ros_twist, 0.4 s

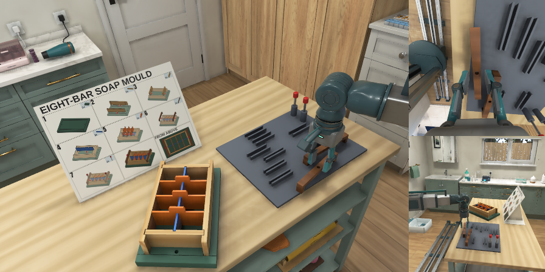R 287 -550 60, 0 0 -100, 17 -98 0, 33. Base. Camera 810 -191 657, -35 -70 -63, -85 52 -10

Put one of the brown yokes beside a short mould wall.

twist: {linear: {x: 0.000, y: 0.000, z: -0.020}, angular: {x: 0.00, y: 0.00, z: 0.00}}
gripper: {position: 0.033}
cmd_vel: {linear: {x: 0.000, y: 0.000}, angular: {z: 0.000}}
